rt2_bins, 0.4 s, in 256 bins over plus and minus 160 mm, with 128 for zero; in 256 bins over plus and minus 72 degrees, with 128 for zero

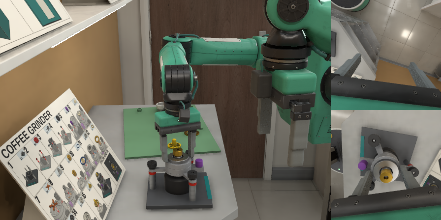R 527 166 995, 0 1 -100, 98 20 0, 64. L 430 559 1201, 0 0 -100, 0 100 0, 110. Camera 674 1087 1457, -12 -93 -34, -99 13 -3

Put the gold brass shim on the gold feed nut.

0 128 129 137 128 128 128 108 128 128 128 128 128 128 0
